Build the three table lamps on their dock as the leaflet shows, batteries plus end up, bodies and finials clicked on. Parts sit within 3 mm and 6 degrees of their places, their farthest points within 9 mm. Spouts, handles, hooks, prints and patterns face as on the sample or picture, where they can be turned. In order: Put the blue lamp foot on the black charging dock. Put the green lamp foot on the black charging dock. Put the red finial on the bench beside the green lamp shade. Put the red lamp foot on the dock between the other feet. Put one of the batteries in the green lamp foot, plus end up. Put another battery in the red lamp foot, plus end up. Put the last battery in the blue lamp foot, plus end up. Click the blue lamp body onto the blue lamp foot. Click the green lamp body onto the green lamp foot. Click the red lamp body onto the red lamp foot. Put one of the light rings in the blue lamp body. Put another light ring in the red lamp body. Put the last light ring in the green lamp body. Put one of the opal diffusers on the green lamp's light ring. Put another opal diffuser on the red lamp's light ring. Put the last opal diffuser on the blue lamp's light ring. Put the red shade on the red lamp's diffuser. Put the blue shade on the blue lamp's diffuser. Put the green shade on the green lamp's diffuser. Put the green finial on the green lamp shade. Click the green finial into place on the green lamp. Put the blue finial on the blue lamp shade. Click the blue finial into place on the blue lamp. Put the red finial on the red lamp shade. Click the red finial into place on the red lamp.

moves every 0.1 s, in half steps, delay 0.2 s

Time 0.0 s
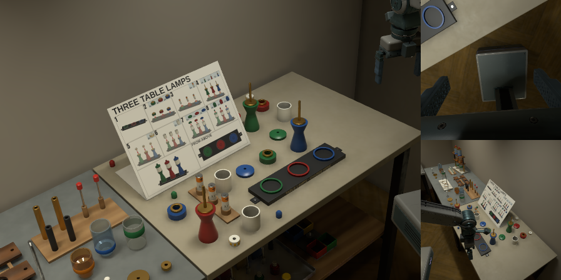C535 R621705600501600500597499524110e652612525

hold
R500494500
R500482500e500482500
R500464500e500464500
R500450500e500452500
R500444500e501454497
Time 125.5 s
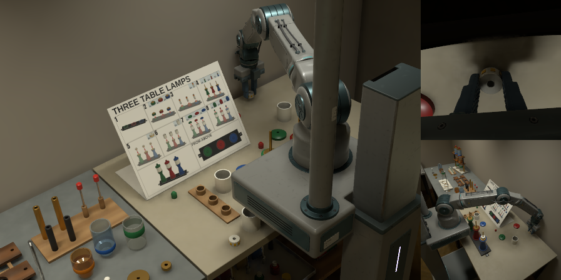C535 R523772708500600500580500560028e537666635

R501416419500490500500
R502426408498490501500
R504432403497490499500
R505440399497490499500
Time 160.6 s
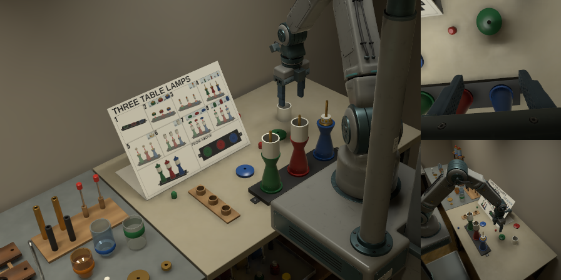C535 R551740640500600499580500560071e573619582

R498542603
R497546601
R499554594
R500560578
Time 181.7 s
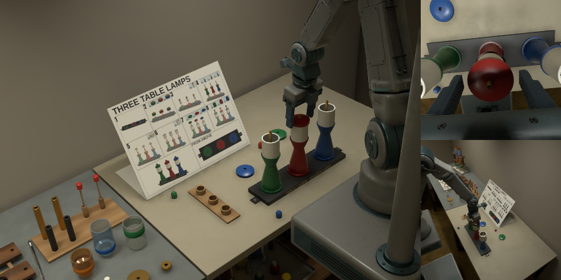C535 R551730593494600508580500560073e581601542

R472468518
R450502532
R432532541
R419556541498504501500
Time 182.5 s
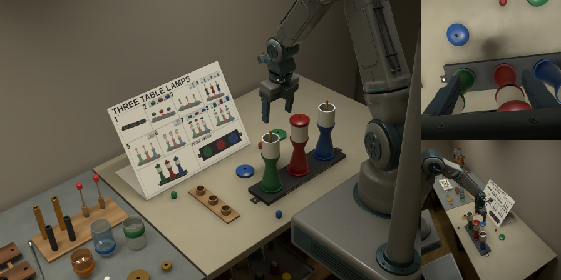C535 R531734603495600507583500556079e567610554

R430568487492540496500e426554526
R444578486493540498500
R458588489493538498500
R472594493496532499500
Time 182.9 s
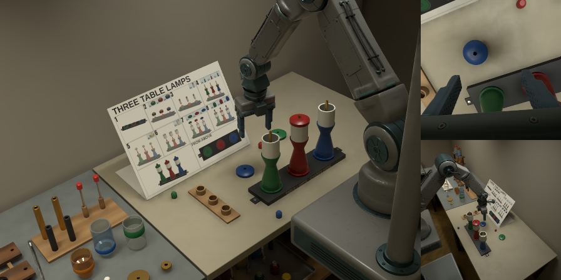C535 R516748602499600503595500532079e551622560

R479594495497522499500
R490574497498512501500
R496552499
R500526500
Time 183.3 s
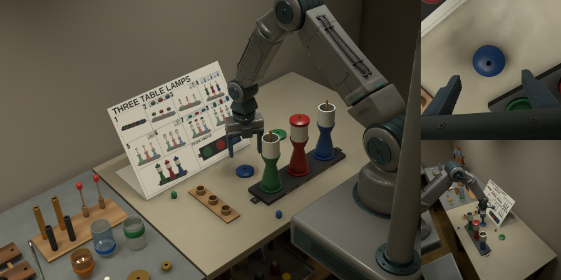C535 R510767600501600500599499513079e541635565

R500512500
R500504500
hold
hold
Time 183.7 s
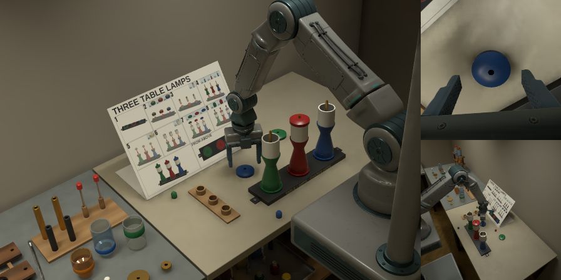C535 R510772600500600500599500512079e540638567

hold
R500514500
R500528500
R500536500
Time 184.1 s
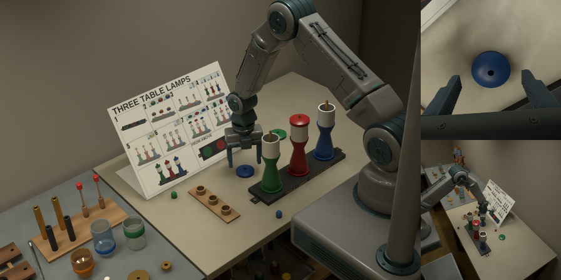C535 R510773600500600500599500512079e540638567

R500530500
R502520499
R502510499
hold
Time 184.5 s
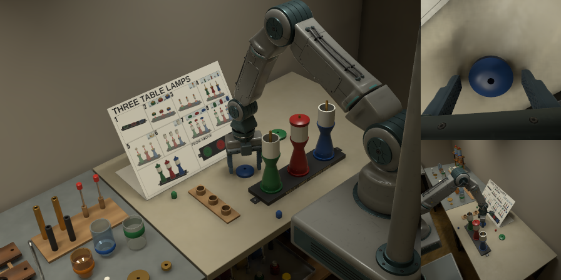C535 R510779600500600500599500512079e538643569

hold
R500500500500500500473
hold
hold
hold
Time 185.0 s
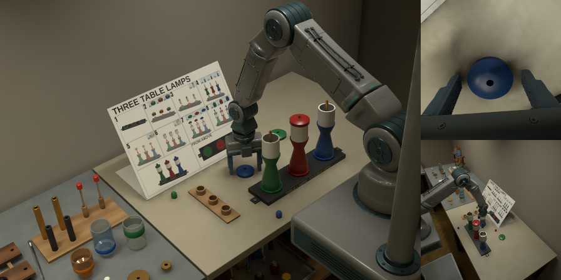C535 R510779600500600500599500512061e538643569

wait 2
R501480502500500500490
R503456503500498500500
R516426509500492500500
R531408517500486500500
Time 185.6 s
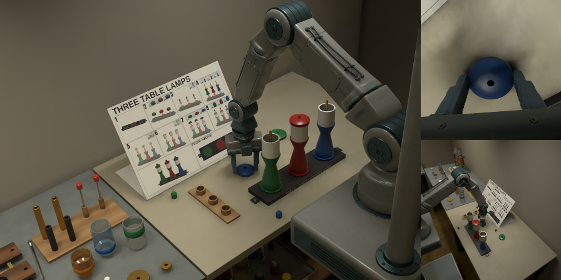C535 R510775601500600500599500513058e539640568

R548402528500480500500
R561410536500476500500
R574420542500476500500
R581426544500474500500
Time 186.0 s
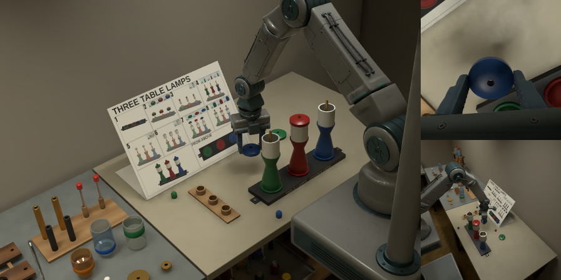C535 R519757605500600500597500525058e552627565

R586430540500474500500
R587432535500474500500
R590432526500474500500
R591432519500474500500
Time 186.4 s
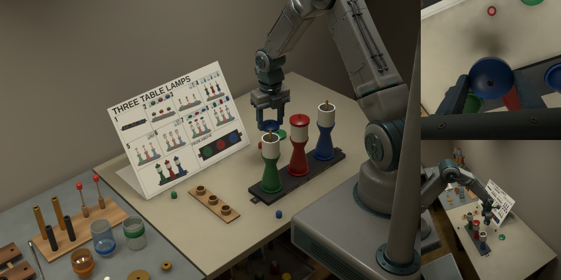C535 R536742613499600500591501542058e568618564

R594432509500476500500
R595432505499480498500
R591436500499486498500
R580444499500492500500
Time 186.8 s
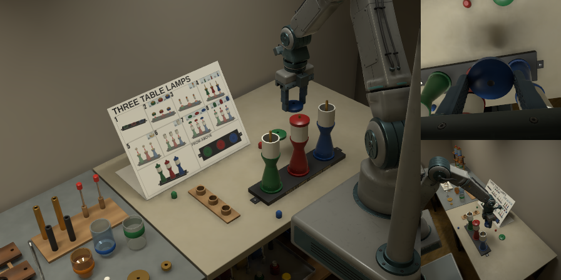C535 R555729616500600500582500557058e582610557

R563464499500496500500e538482474
R544484499
R523500500
R509504501
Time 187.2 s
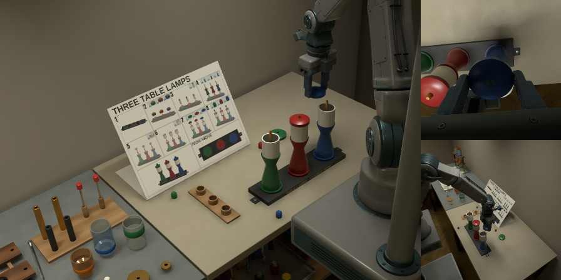C535 R569721615500600500580500560058e590605551

hold
hold
hold
R506502492
R513504483
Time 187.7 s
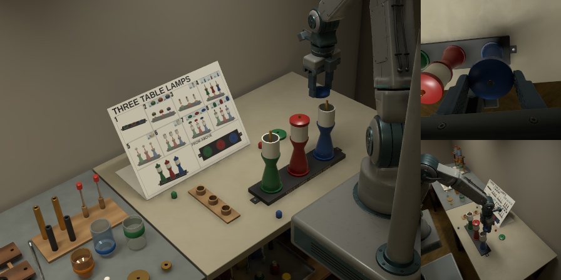C535 R570721616500600500580500560058e590606552

R519506476
R521508476
R517510481
R511510488
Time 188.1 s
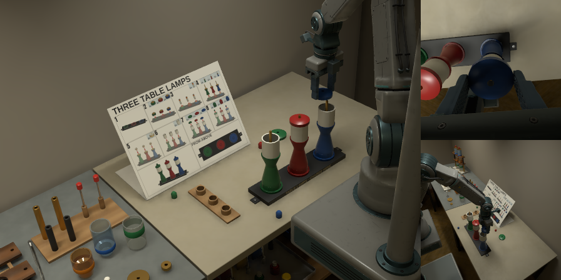C535 R573722612500600500580500560058e591604549

R504512494
R499514498
R498512501
R500506500
